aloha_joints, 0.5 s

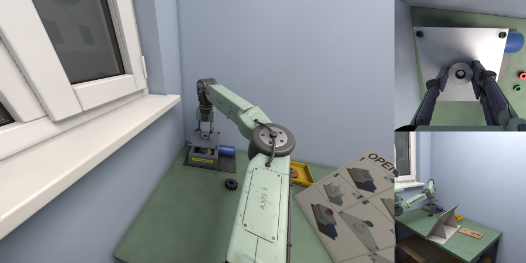R joints 17 110 -88 61 -73 101 41, 828 168 156, 0 0 -100, 10 -100 0, 42. Torso joints 604. Base. Camera 242 27 537, 82 26 -51, 30 -95 0
[0.293, 1.918, -1.544, 1.072, -1.280, 1.756, 0.715, 0.35, 0.604, 0.000, 0.000, 0.000]

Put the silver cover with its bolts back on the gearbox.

[0.327, 1.857, -1.574, 1.161, -1.311, 1.680, 0.752, 0.27, 0.604, 0.000, 0.000, 0.000]
